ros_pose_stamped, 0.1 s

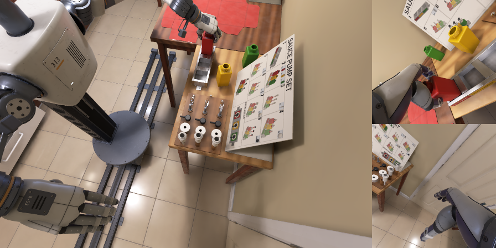R 431 -396 1194, 0 0 -100, 100 0 0, 96, tips 15 -12 123, 21 106 124, 4 106 125, -13 107 122, -28 104 102. L 572 371 969, 3 32 -95, -100 -1 -4, 49, tips 15 -13 124, 24 -77 125, 7 -77 125, -10 -43 56, -22 -42 50. Base. Camera 656 -356 1626, -12 38 -92, 97 23 -3
right_pose: {position: {x: 0.4305, y: -0.3963, z: 1.1938}, orientation: {x: -0.707, y: -0.707, z: 0.000, w: 0.000}}
right_gripper: {position: 0.0960}
right_thumb: {thumb_x: 0.0150, thumb_y: -0.0121, thumb_z: 0.1231}
right_index: {index_x: 0.0211, index_y: 0.1057, index_z: 0.1242}
right_middle: {middle_x: 0.0040, middle_y: 0.1063, middle_z: 0.1253}
right_ring: {ring_x: -0.0125, ring_y: 0.1067, ring_z: 0.1216}
right_little: {little_x: -0.0281, little_y: 0.1044, little_z: 0.1022}
left_pose: {position: {x: 0.5720, y: 0.3709, z: 0.9695}, orientation: {x: -0.704, y: 0.691, z: 0.102, w: 0.129}}
left_gripper: {position: 0.0487}
left_thumb: {thumb_x: 0.0147, thumb_y: -0.0132, thumb_z: 0.1241}
left_index: {index_x: 0.0236, index_y: -0.0766, index_z: 0.1251}
left_middle: {middle_x: 0.0066, middle_y: -0.0771, middle_z: 0.1252}
left_ring: {ring_x: -0.0103, ring_y: -0.0431, ring_z: 0.0557}
left_little: {little_x: -0.0221, little_y: -0.0419, little_z: 0.0504}
base: {forward: 0.0000, left: 0.0000, turn_left: 0.000}

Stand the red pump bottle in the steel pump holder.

right_pose: {position: {x: 0.4305, y: -0.3964, z: 1.1938}, orientation: {x: -0.707, y: -0.707, z: 0.000, w: 0.000}}
right_thumb: {thumb_x: 0.0149, thumb_y: -0.0120, thumb_z: 0.1231}
left_pose: {position: {x: 0.5720, y: 0.3709, z: 0.9465}, orientation: {x: -0.704, y: 0.691, z: 0.102, w: 0.129}}
left_gripper: {position: 0.0339}
left_thumb: {thumb_x: 0.0168, thumb_y: -0.0366, thumb_z: 0.1200}
left_index: {index_x: 0.0226, index_y: -0.0659, index_z: 0.1234}
left_middle: {middle_x: 0.0060, middle_y: -0.0663, middle_z: 0.1220}
left_ring: {ring_x: -0.0104, ring_y: -0.0430, ring_z: 0.0555}
left_little: {little_x: -0.0217, little_y: -0.0420, little_z: 0.0504}
